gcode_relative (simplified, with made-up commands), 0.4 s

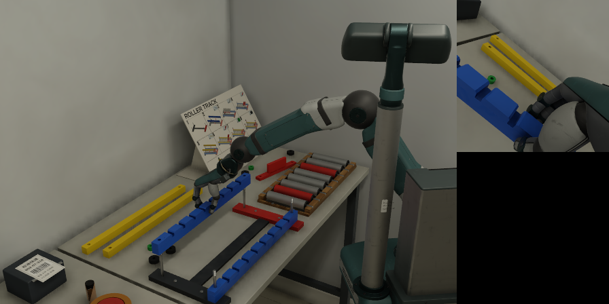R 326 563 123, -9 6 -99, 58 81 -1, 18, tips 16 30 124, 24 63 125, 7 62 125. Base. Camera -1103 579 955, 91 -6 -41, -7 -100 -2

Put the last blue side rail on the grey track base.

G91 G1 X0.1 Y0.4 Z-1.0 A0.0 B0.0 C0.0 S2.9
